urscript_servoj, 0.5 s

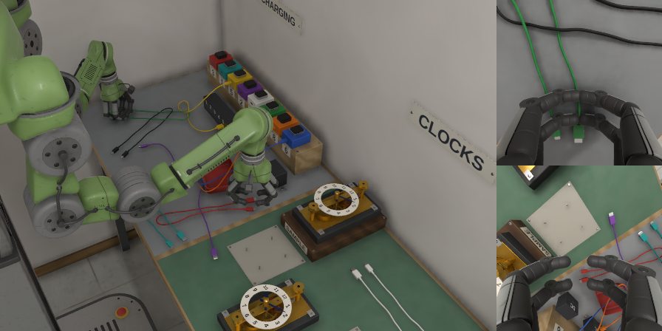R joints 0 -14 75 51 123 145 -23, 502 -197 946, 0 1 -100, -82 57 1, 21, tips 18 -18 131, 18 18 131, -18 18 130, -18 -18 130. L joints 51 2 29 67 145 125 123, 376 502 800, 9 -12 -99, -80 -60 0, 0, tips 18 4 130, 18 -5 131, -18 -7 129, -18 7 129. Torso joints 749. Base. Camera 16 -1043 1966, 36 64 -68, 87 -49 -1
servoj([0.0056, -0.2443, 1.3010, 0.8871, 2.1425, 2.5314, -0.4039]) # right
rq_move(213) # right
set_thumb([0.018, -0.018, 0.131]) # right
set_index([0.018, 0.018, 0.131]) # right
set_middle([-0.018, 0.018, 0.130]) # right
set_ring([-0.018, -0.018, 0.130]) # right
servoj([0.8888, 0.0354, 0.5070, 1.1725, 2.5308, 2.1749, 2.1528]) # left
rq_move(255) # left
set_thumb([0.018, 0.004, 0.130]) # left
set_index([0.018, -0.005, 0.131]) # left
set_middle([-0.018, -0.007, 0.129]) # left
set_ring([-0.018, 0.007, 0.129]) # left
set_torso([0.749])
set_base([0.000, 0.000, 0.0000])

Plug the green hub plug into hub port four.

servoj([0.0065, -0.2424, 1.2862, 0.8943, 2.1524, 2.5192, -0.3952]) # right
set_middle([-0.018, 0.018, 0.131]) # right
servoj([0.7940, -0.0340, 0.6561, 1.2098, 2.3711, 2.3770, 1.9638]) # left
set_thumb([0.019, -0.018, 0.111]) # left
set_index([0.018, 0.028, 0.100]) # left
set_middle([-0.018, 0.023, 0.103]) # left
set_ring([-0.018, -0.023, 0.103]) # left
set_torso([0.752])
set_base([0.000, 0.000, 0.0002])
